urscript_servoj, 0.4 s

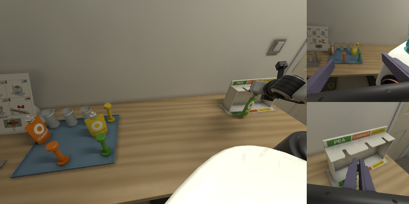R joints 95 138 -97 113 -146 52 66, 169 -815 1045, 28 -81 -52, -95 -33 0, 6. L joints 121 128 -36 130 -18 87 12, 149 272 1325, 68 -65 -34, -61 -76 25, 128. Torso joints 386. Base. Head -43 36. Camera 134 -60 1371, 59 -55 -59, -68 -73 0
servoj([1.6511, 2.4130, -1.6876, 1.9766, -2.5466, 0.9155, 1.1461]) # right
rq_move(243) # right
servoj([2.1163, 2.2330, -0.6299, 2.2683, -0.3164, 1.5156, 0.2065]) # left
rq_move(0) # left
set_torso([0.386])
set_base([0.000, 0.000, 0.0000])
set_head([-0.7519, 0.6274])

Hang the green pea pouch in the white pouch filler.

servoj([1.6556, 2.3905, -1.6937, 1.9515, -2.5505, 0.9141, 1.1507]) # right
servoj([2.1160, 2.2331, -0.6290, 2.2683, -0.3164, 1.5157, 0.2069]) # left
set_base([0.000, 0.000, -0.0003])
